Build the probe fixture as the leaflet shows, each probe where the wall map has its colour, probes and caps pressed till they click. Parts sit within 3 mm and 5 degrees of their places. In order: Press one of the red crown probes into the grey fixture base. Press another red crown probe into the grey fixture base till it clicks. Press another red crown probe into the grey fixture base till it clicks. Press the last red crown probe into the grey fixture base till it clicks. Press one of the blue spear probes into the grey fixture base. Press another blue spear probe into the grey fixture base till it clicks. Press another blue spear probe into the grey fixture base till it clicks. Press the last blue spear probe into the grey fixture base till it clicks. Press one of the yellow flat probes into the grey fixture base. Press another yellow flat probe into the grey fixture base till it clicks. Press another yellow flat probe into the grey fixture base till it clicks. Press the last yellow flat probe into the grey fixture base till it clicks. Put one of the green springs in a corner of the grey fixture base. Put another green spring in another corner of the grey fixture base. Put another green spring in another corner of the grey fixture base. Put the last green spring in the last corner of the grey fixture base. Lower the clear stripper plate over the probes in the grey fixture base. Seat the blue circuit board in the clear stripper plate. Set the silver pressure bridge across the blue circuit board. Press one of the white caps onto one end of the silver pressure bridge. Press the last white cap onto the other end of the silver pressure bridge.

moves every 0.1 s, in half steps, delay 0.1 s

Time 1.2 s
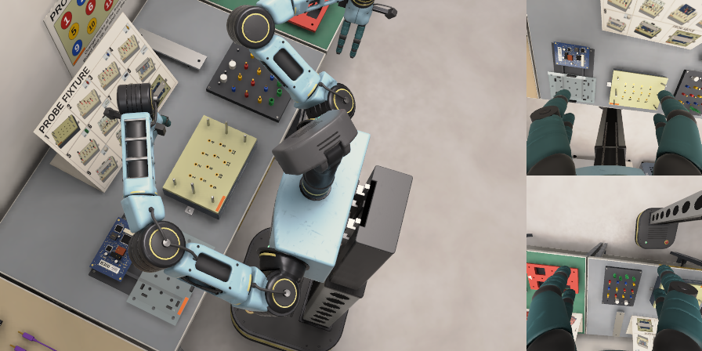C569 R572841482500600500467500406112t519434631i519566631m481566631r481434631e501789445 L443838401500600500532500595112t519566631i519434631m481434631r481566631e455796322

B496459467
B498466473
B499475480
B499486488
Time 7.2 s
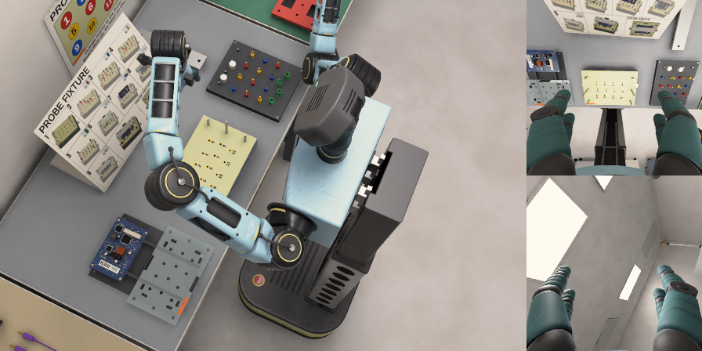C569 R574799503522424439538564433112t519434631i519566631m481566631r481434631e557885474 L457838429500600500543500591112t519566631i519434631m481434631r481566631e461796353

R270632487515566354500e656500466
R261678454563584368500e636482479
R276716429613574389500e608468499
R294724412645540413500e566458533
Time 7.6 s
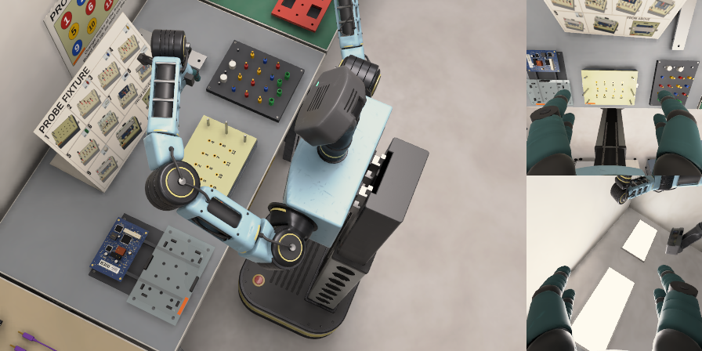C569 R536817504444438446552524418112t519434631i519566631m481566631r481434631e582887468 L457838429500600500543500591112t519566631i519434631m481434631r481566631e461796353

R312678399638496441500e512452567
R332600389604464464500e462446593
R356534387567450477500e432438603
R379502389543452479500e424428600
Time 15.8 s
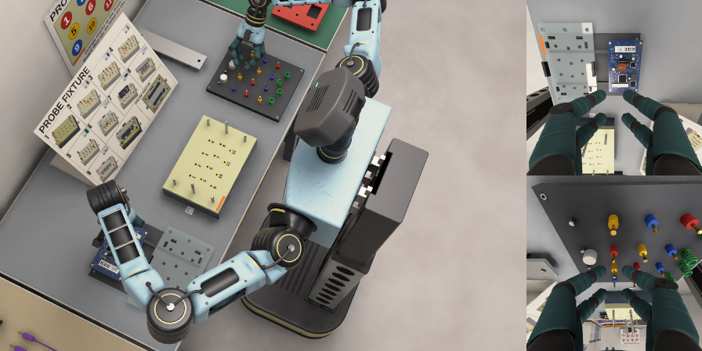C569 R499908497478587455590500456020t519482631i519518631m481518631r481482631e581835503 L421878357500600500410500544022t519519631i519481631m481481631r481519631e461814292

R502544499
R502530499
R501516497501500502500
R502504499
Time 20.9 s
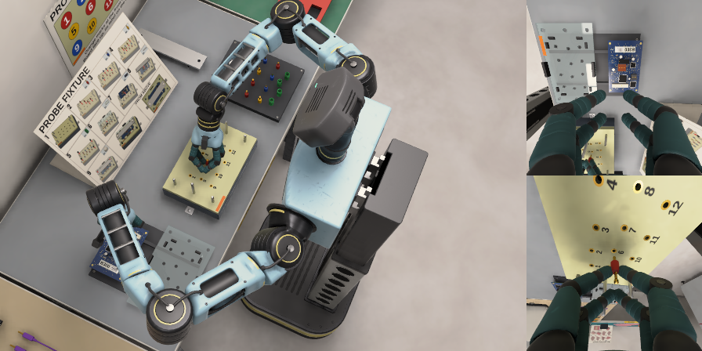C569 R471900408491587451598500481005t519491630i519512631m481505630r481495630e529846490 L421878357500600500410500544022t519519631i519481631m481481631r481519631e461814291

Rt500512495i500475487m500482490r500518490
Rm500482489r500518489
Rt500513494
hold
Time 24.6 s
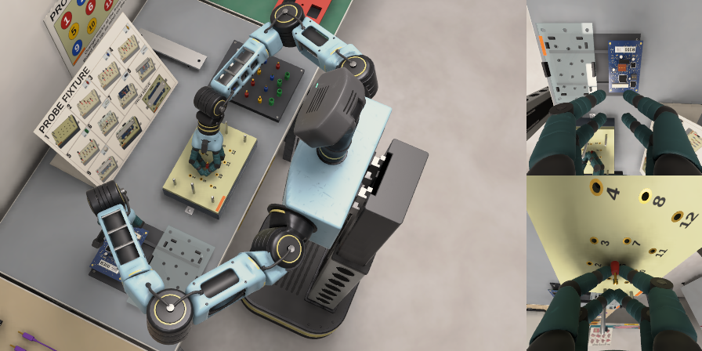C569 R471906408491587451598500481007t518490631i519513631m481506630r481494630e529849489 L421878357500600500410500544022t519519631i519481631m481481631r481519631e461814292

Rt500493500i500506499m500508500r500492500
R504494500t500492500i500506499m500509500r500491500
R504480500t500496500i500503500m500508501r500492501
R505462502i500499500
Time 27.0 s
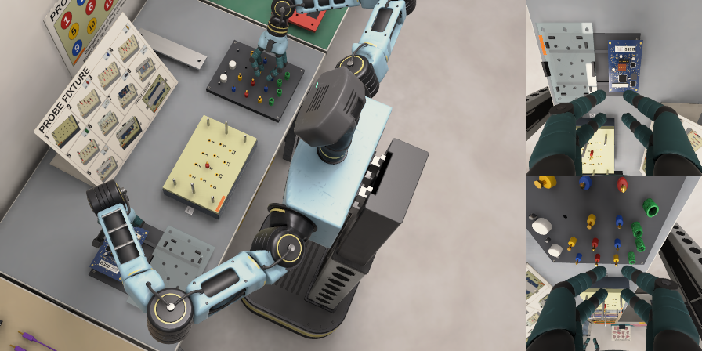C569 R516899484480586454592500460019t518482631i519517631m481517631r481483631e598826498 L421878357500600500410500544022t519519631i519481631m481481631r481519631e461814292

R548570577502506499500
R536570558502506499500
R524562533
R512550516
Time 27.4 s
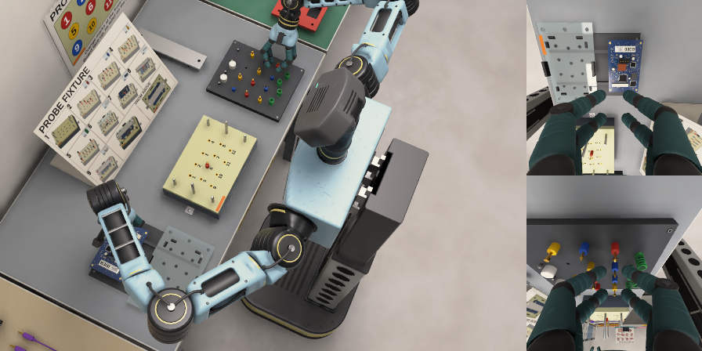C569 R523910497478586454590500457019t518482631i519517631m481517631r481483631e599827497 L421878357500600500410500544022t519519631i519481631m481481631r481519631e461815292

R507530506
hold
hold
R501500497
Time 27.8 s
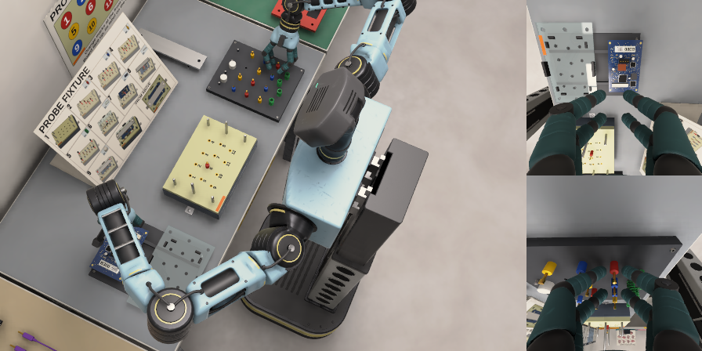C569 R524916498478587455590500456019t518482631i519517631m481517631r481483631e597828498 L421878357500600500410500544022t519519631i519481631m481481631r481519631e461815292

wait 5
R501498497
R500498496
hold
hold
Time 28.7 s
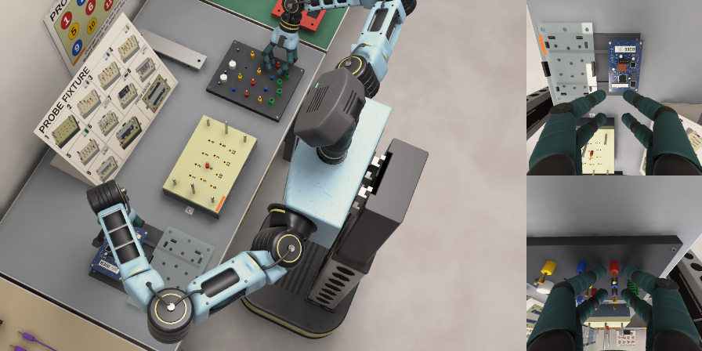C569 R524916498478587455590500456019t518482631i519517631m481517631r481483631e597828498 L421878357500600500410500544022t519519631i519481631m481481631r481519631e461815292

hold
Rt500504500i500496500m500496500r500504500
hold
Ri500496500m500496500r500504500
Rt500504500i500496500m500496500r500504500
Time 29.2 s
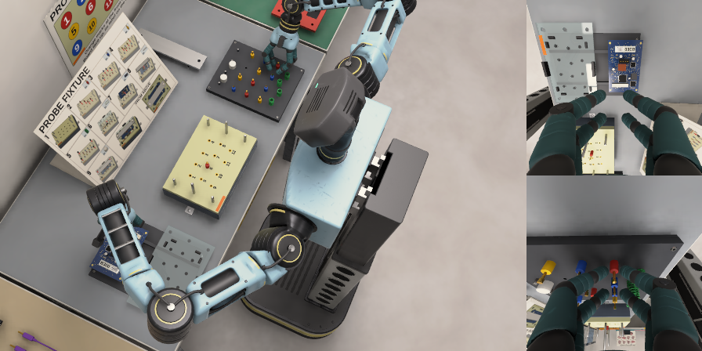C569 R524916498478587455590500456013t518486631i519515631m481514631r481485631e597828498 L421878357500600500410500544022t519519631i519481631m481481631r481519631e461815292

Rt500504500i500496500m500496500r500504500
Ri500496500m500496500r500504500
Rt500499500i500501500m500496500r500504500
Rm500496500r500504500
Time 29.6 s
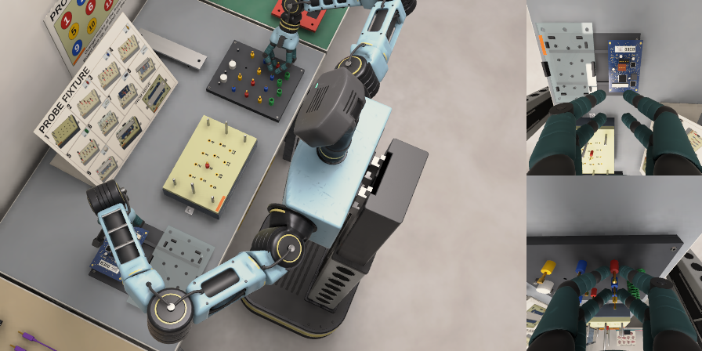C569 R524916498478587455590500456009t518488631i519513631m481510631r481490631e597828498 L421878357500600500410500544022t519519631i519481631m481481631r481519631e461815292

Rm500496500r500504500
Rm500496500r500504500
Rt500506498i500490497m500493497r500508497
Rt500518492i500473486m500476485r500524485
Rt500527484i500460472m500464470r500537470
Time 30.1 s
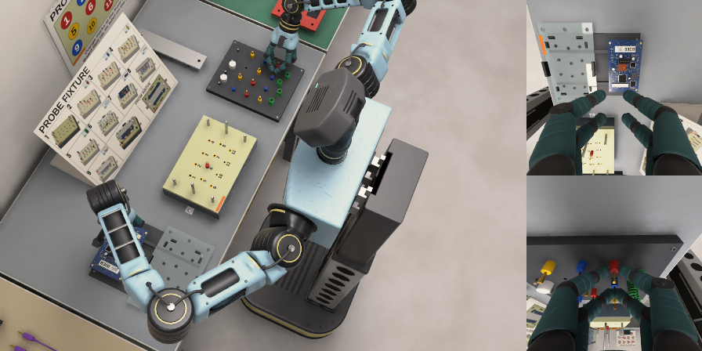C569 R524916498478587455590500456010t518487631i519513631m481507631r481493631e597828498 L421878357500600500410500544022t519519631i519481631m481481631r481519631e461815292

Rt501529481i500459467m500461466r500539466
Rt501528482m500462467
hold
R502496499t500526484
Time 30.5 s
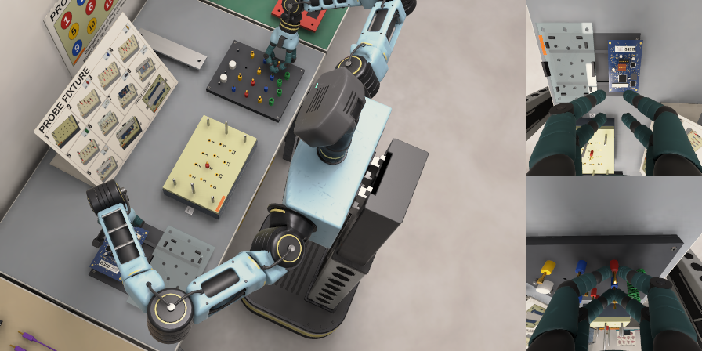C569 R524916498478587455590500456005t519490629i519511630m481505630r481495630e597828498 L421878357500600500410500544022t519519631i519481631m481481631r481519631e461815292

R502482499
R500464496
R493442481500498500500
R484424461500494500500
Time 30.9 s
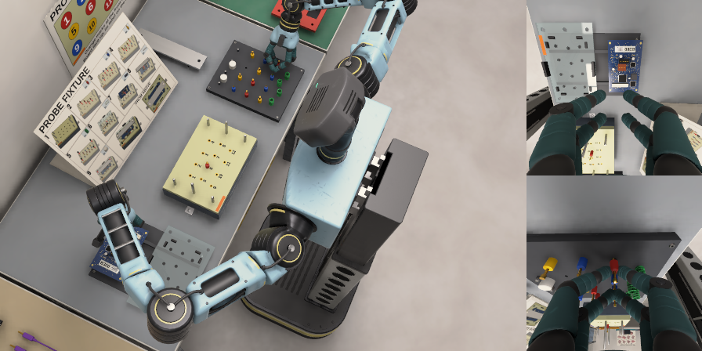C569 R524913498478587455590500456005t519490629i519511630m481505630r481495630e598828497 L421878357500600500410500544022t519519631i519481631m481481631r481519631e461815292

R472418436500490500500
R461422414498488501500
R454430398498486501500
R449440389498486501500
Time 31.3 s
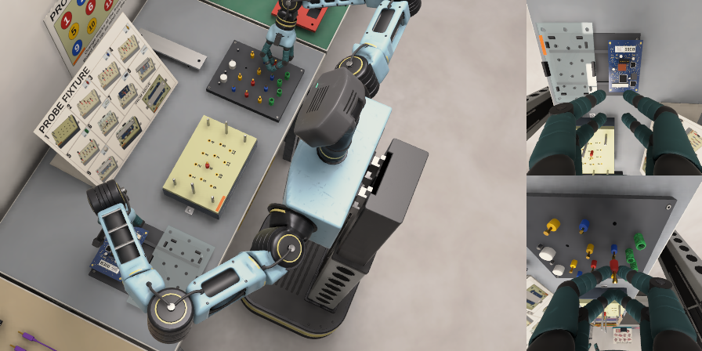C569 R520901489480587455592500460005t519490629i519511630m481505630r481495630e600825496 L421878357500600500410500544022t519519631i519481631m481481631r481519631e461815292

R448448385498484501500
R446456382498484501500
R445462380498484501500
R444468378498484501500e413528530
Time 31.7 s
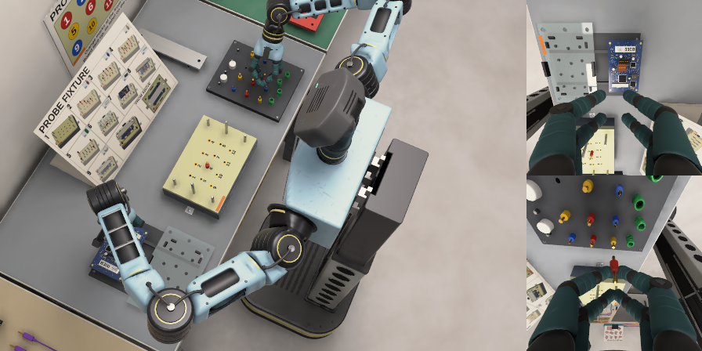C569 R511892470484587453595500468005t519490629i519511630m481505630r481495630e595828499 L421878357500600500410500544022t519519631i519481631m481481631r481519631e461815292

R445474375498484501500e397526527
R445480375500484500500
R445490375500484500500
R446500377498484501500
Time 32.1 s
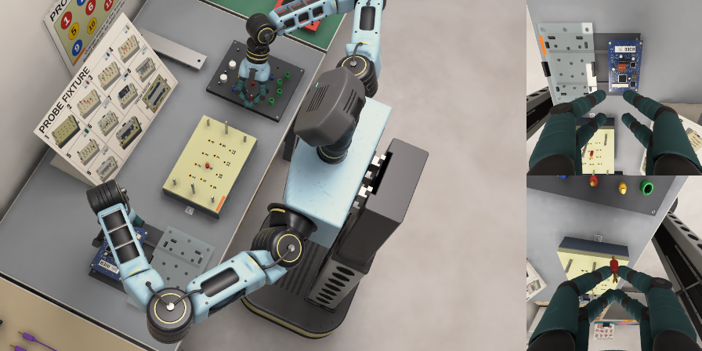C569 R501887450489587452597500477005t519490629i519511630m481505630r481495630e579833504 L421878357500600500410500544022t519519631i519481631m481481631r481519631e461814292

R445516380498484501500
R449532387498486501500i501459466
R459548409499490503500
R472558431499492503500
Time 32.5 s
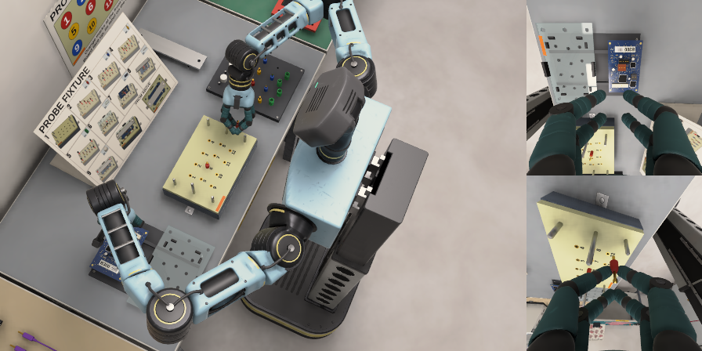C569 R492889430494587451599499486005t519490629i519511630m481505630r481495630e556839503 L421878357500600500410500544022t519519631i519481631m481481631r481519631e461814292

R486558460
R496550482
R500534496
hold
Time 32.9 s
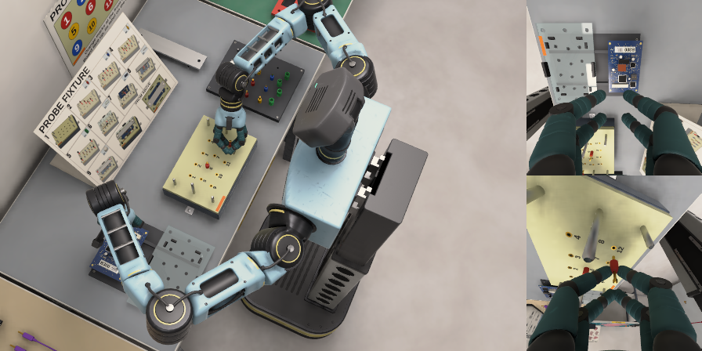C569 R488898421496587450600499490005t519490629i519511630m481505630r481495630e547845500 L421878357500600500410500544022t519519631i519481631m481481631r481519631e461814292

hold
hold
hold
hold
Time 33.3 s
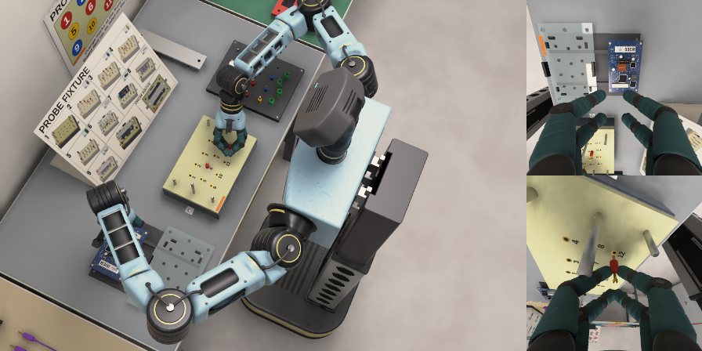C569 R487900421495587450599500490005t519490629i519511630m481505630r481495630e547845499 L421878357500600500410500544022t519519631i519481631m481481631r481519631e461814292

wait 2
Ri501459466
R503500501i501459466
Ri501459466
Ri501459466
R503500501t499526485i501459466
Ri501459466
Ri501459466
Ri501459466
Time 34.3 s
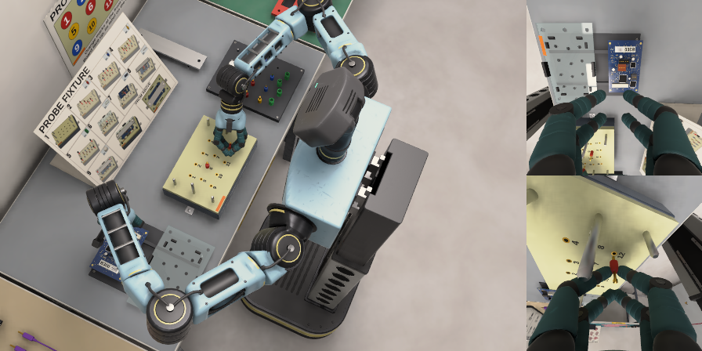C569 R488900421495587450599500490005t518490629i519511630m481505630r481495630e547845499 L421878357500600500410500544022t519519631i519481631m481481631r481519631e461814292

R504502500t501526485i501459466
R504504500i501459466
R504508500i501459466
R504508498i501459465
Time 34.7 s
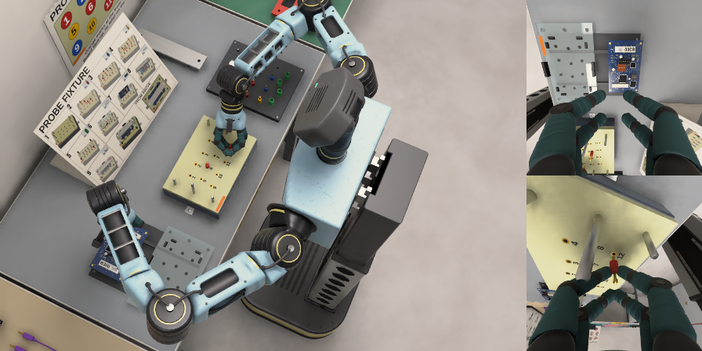C569 R488901421495587450599500490005t518490629i519511630m481505630r481495630e548846500 L421878357500600500410500544022t519519631i519481631m481481631r481519631e461814292

R503508496i501459465
R502506495i501459465
R501506497i501459466
R502506499i501459466
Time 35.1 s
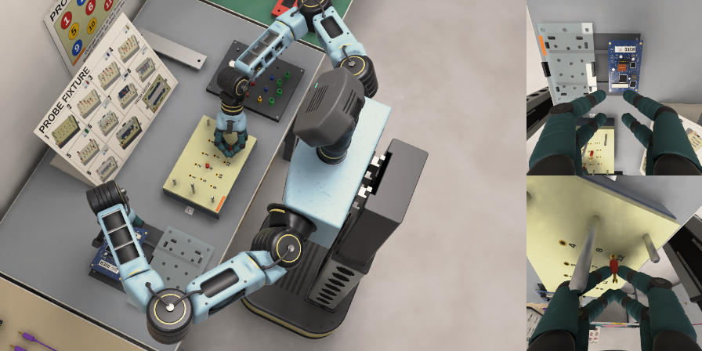C569 R488902421495587450599500490005t518490629i519511630m481505630r481495630e547846499 L421878357500600500410500544022t519519631i519481631m481481631r481519631e461814292

Ri501459466
R503502501i501459466
Ri501459466
Ri501459466
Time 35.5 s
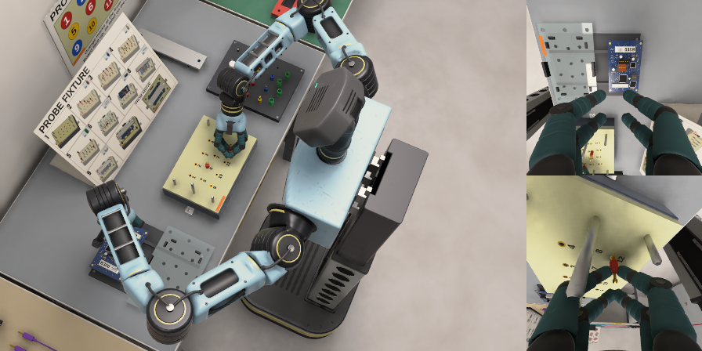C569 R488903421495587450599500490005t518490629i519511630m481505630r481495630e547846499 L421878357500600500410500544022t519519631i519481631m481481631r481519631e461814292

Ri502459465
Ri502459465
R502502499i502459465
R500508500i502459465
R500516500i502459465
R500520500i502459465
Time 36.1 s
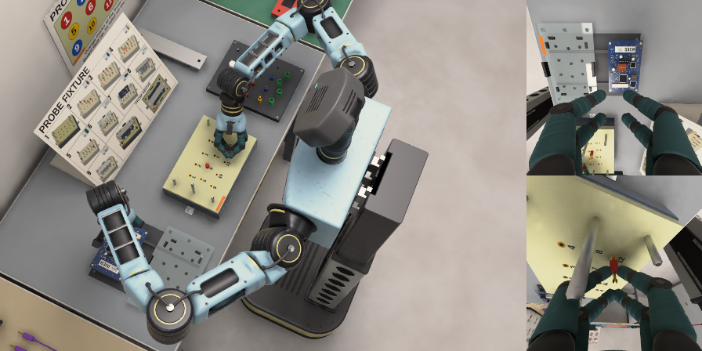C569 R488903421495587450599500490004t518490629i519511630m481505630r481495630e547847499 L421878357500600500410500544022t519519631i519481631m481481631r481519631e461814292

R503522501i502459465
R503518501i502459466
Rt500526485i502459466
Ri502459466
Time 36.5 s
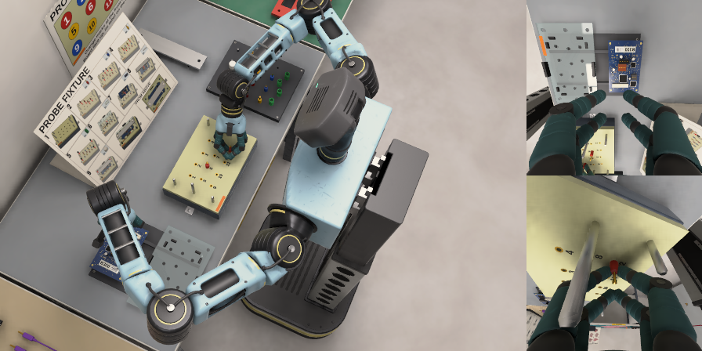C569 R488906421495587450599500490004t518490629i519510630m481505630r481495630e547848499 L421878357500600500410500544022t519519631i519481631m481481631r481519631e461814292

Ri502459466
Ri502459466
Ri502459466
Ri502459466
Ri502459466
Ri502459466
Ri502459466
Ri502459466
Ri502459465
Rt500514493i501476486m500478486r500522486
R503506501t500501500i500500501m500501500r500501500
R503504501t500498500i500502500m500502500r500498500
R502502499t500496500i500504500m500504500r500496500
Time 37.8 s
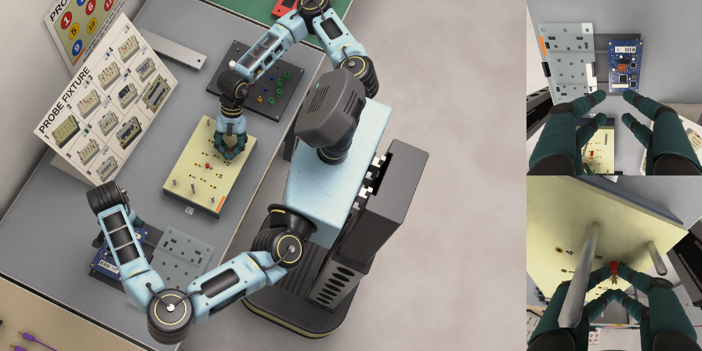C569 R488906421495587451599500490006t518489630i519511630m481506630r481495630e547848499 L421878357500600500410500544022t519519631i519481631m481481631r481519631e461814292

R502498499t500496500i500504500m500503500r500496500
Ri500503500
R504486498t500499500m500505500r500495500
R503472501m500506500r500493500
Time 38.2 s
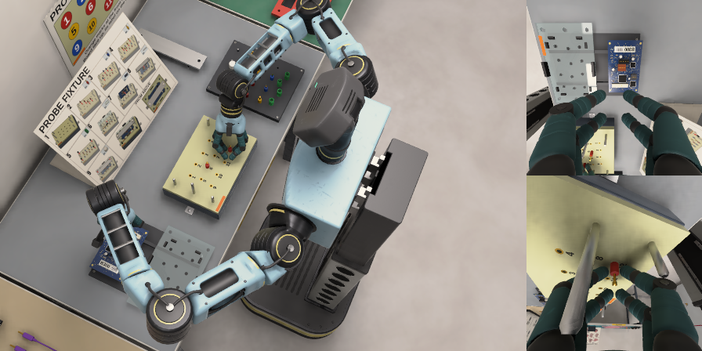C569 R487906421495587450599500490015t518485630i519516631m481509630r481491630e547848499 L421878357500600500410500544022t519519631i519481631m481481631r481519631e461814292

R503448505t501499501i500501500m500506501r500493500e498474505
R506422513500498500500t501498501m500505501
R511408532500494500500
R519408559500488500500i500501500
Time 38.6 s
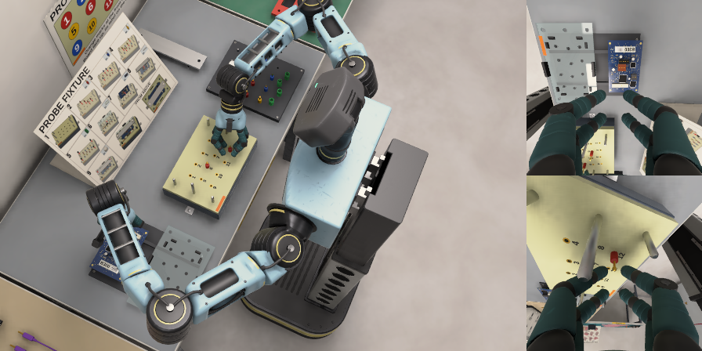C569 R488899422495587450599500490017t518484630i519517631m481515631r481484630e548844500 L421878357500600500410500544022t519519631i519481631m481481631r481519631e461814292

R525428590500482500500
R531460612499476498500m500501500
R534494623499474498500
R535522625499474498500
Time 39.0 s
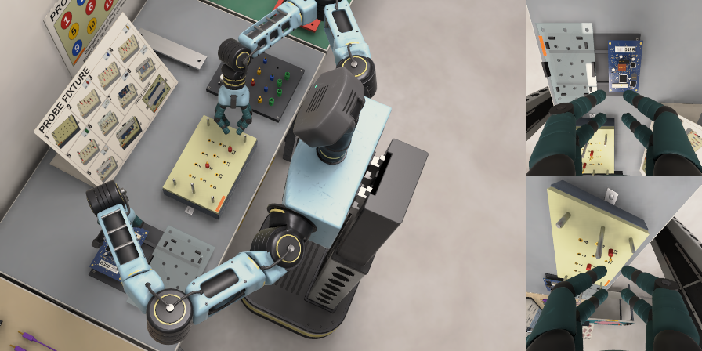C569 R491886434498587450600501498019t519483631i519517631m481517631r481483630e556838503 L421878357500600500410500544022t519519631i519481631m481481631r481519631e461814292

R534544623499476498500
R533562617500476500500
R532576609502478499500
R529588599502480499500
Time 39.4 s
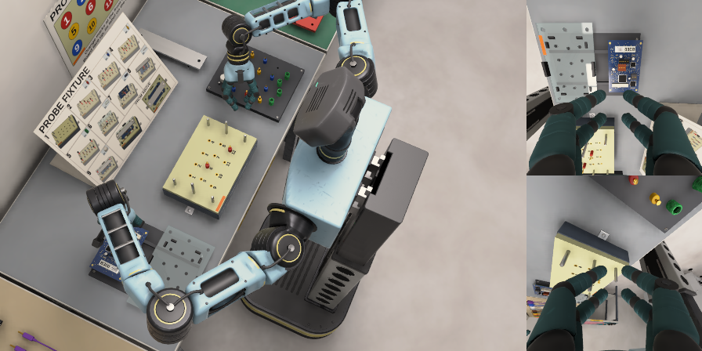C569 R496892455506586450599500512019t519483631i519518631m481518631r481483631e566837504 L421878357500600500410500544022t519519631i519481631m481481631r481519631e461814292

R526592583502484499500
R518592562502486499500
R514582540
R509568520
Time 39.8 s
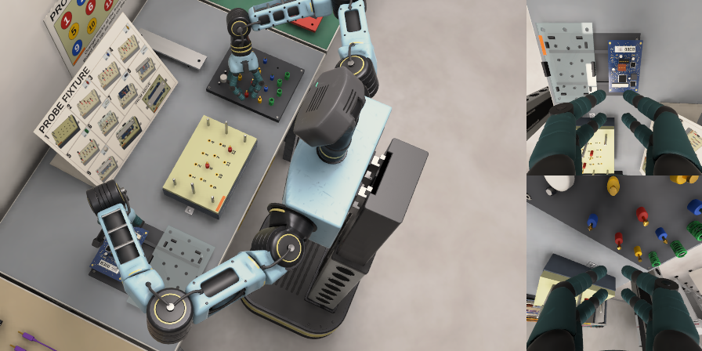C569 R500906469511586450597500522019t519483631i519518631m481518631r481483631e568840504 L421878357500600500410500544022t519519631i519481631m481481631r481519631e461814292

R506546508e490508498
R504526503
hold
hold
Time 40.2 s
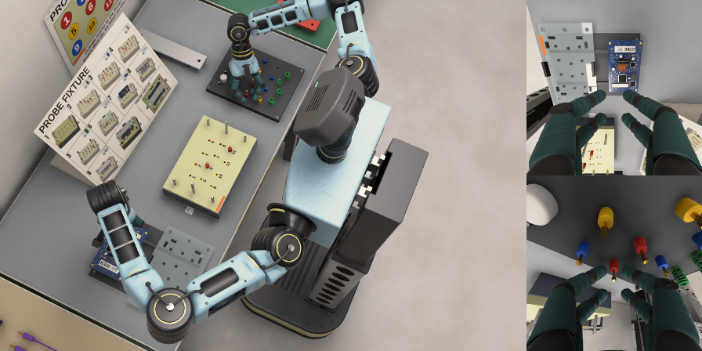C569 R501915472513586451597500524019t519483631i519518631m481518631r481483631e567842503 L421878357500600500410500544022t519519631i519481631m481481631r481519631e461814292

hold
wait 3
Rt500504500i500496500m500495500r500504500
hold
Rt500504500i500496500m500495500
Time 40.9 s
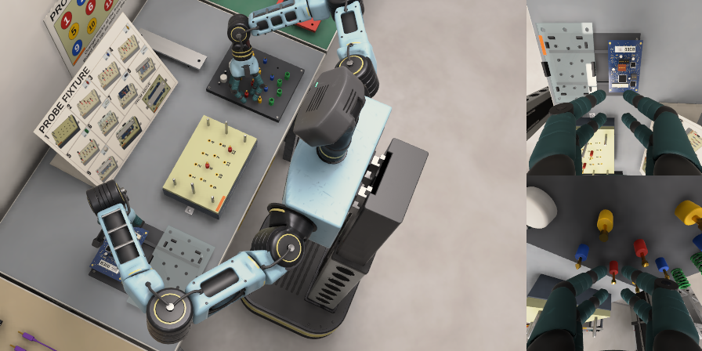C569 R501916472512586451597500524016t519484631i519516631m481516631r481484631e567842503 L421878357500600500410500544022t519519631i519481631m481481631r481519631e461814292

Rt500504500i500496500m500495500r500504500
Rt500504500i500496500m500495500
Rt500500501i500498500m500495500r500504500
Rt500499500i500501500m500495500r500504501
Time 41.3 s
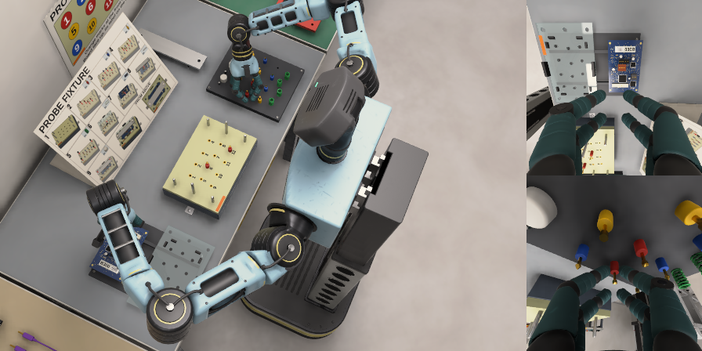C569 R501916472512586451597500524009t519488631i519513631m481510631r481488630e567842503 L421878357500600500410500544022t519519631i519481631m481481631r481519631e461814292

Rm500495500
Rr500504501
Rt500501500i500499500m500499500r500503500
Rt500513495i500481492m500483491r500517491
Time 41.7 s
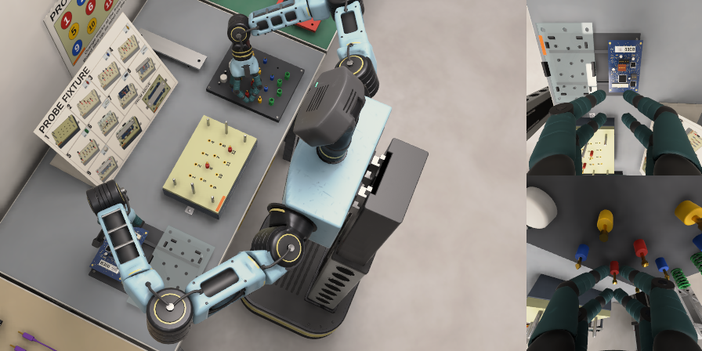C569 R501916472512586451597500524011t519487631i519514631m481506631r481492632e567842503 L421878357500600500410500544022t519519631i519481631m481481631r481519631e461814292

Rt500524487i500466479m500468477r500532477
Rt500530480i500458467m500460464r500540464
Rt500528481
Rt500527482r500538466
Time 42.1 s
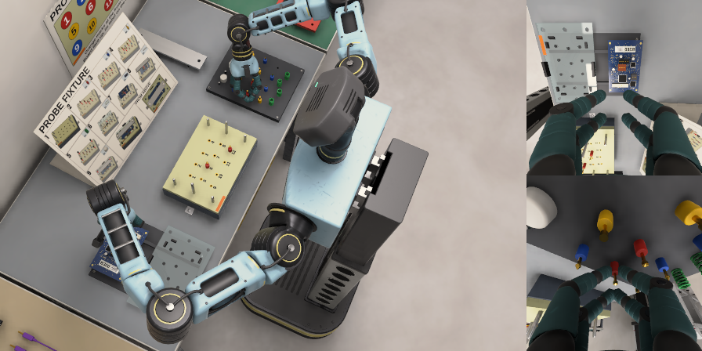C569 R501916472512586451597500524005t519491629i519512631m481504630r481495630e567842503 L421878357500600500410500544022t519519631i519481631m481481631r481519631e461814292

Rt500526483
R502490499i500458467
R502474499
R500448496
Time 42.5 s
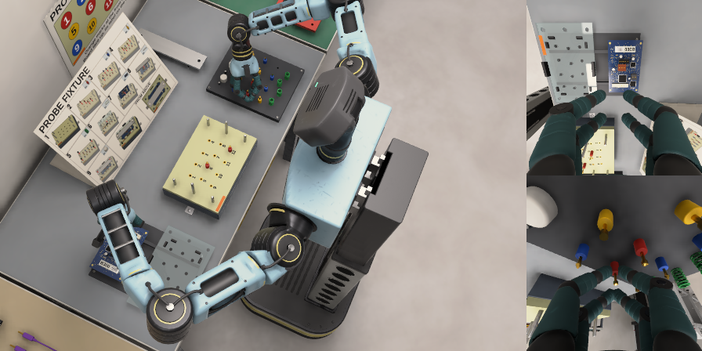C569 R501915472512586451597500524004t519491629i519511631m481504630r481495630e567842503 L421878357500600500410500544022t519519631i519481631m481481631r481519631e461814292

R496422486
R484404472
R474396450
R462402429
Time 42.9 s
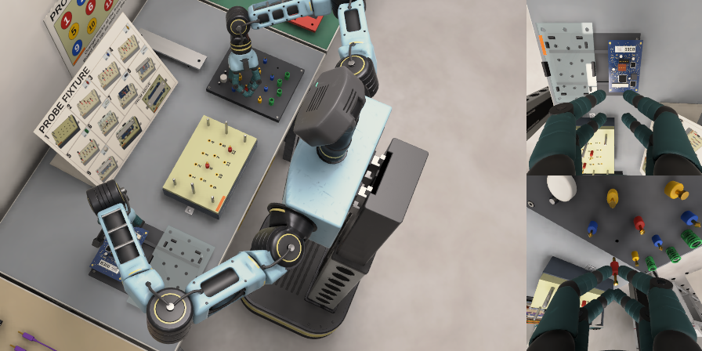C569 R500902470512587452597500524004t519491629i519511631m481504630r481495630e568839504 L421878357500600500410500544022t519519631i519481631m481481631r481519631e461814292

R451414410
R442430397
R439448390e410500487
R436462384e402502480
